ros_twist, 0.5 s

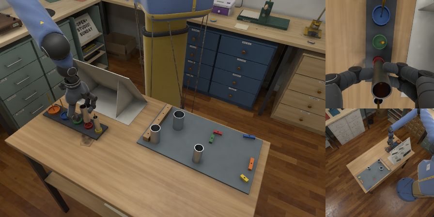R 518 -595 100, -4 3 -100, -72 69 5, 19, tips 0 -23 159, 15 15 160, -15 22 161. Base. Camera 1317 -474 853, -68 22 -70, 28 96 3

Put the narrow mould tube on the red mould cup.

twist: {linear: {x: 0.001, y: 0.000, z: -0.033}, angular: {x: 0.00, y: 0.00, z: 0.00}}
gripper: {position: 0.004}
thumb: {thumb_x: 0.000, thumb_y: -0.006, thumb_z: 0.003}
index: {index_x: 0.000, index_y: 0.003, index_z: 0.000}
middle: {middle_x: 0.000, middle_y: 0.002, middle_z: 0.000}
cmd_vel: {linear: {x: 0.000, y: 0.000}, angular: {z: 0.000}}
